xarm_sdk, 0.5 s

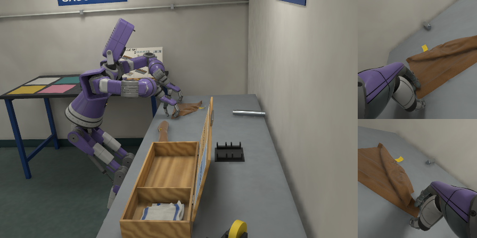R 491 -96 886, -1 0 -100, 100 2 0, 29, tips 15 25 124, 21 69 126, 4 69 125, -12 70 122. L 485 172 886, 0 0 -100, -100 -2 0, 30, tips 15 -24 124, 21 -69 125, 4 -70 125, -13 -70 122. Base. Camera 795 -2041 1628, -12 92 -37, 99 11 -6
right.set_servo_cartesian([490.8, -95.9, 885.7, -179.7, -0.2, 91.4])
right.set_gripper_position(260)
right.move_thumb(15.3, 24.7, 124.3)
right.move_index(20.6, 68.9, 125.7)
right.move_middle(3.7, 69.2, 125.2)
right.move_ring(-12.4, 69.9, 121.7)
left.set_servo_cartesian([484.9, 172.4, 886.0, -179.9, 0.1, -88.9])
left.set_gripper_position(268)
left.move_thumb(15.2, -24.1, 124.4)
left.move_index(21.0, -69.2, 125.4)
left.move_middle(3.9, -69.6, 124.9)
left.move_ring(-12.7, -69.6, 121.5)
base.move(0.0, 0.0, 0.0)

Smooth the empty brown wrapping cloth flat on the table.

right.set_servo_cartesian([490.8, -95.5, 871.0, -179.7, -0.2, 91.1])
right.set_gripper_position(265)
right.move_thumb(15.4, 24.5, 124.4)
right.move_index(21.4, 69.7, 125.6)
right.move_middle(3.7, 69.8, 125.9)
right.move_ring(-12.4, 70.2, 121.7)
left.set_servo_cartesian([485.4, 172.7, 871.7, -179.9, 0.1, -88.9])
left.set_gripper_position(271)
left.move_thumb(15.2, -24.2, 124.4)
left.move_index(21.0, -69.7, 125.4)
left.move_ring(-12.4, -69.6, 121.3)
base.move(0.0, -0.1, 0.0)
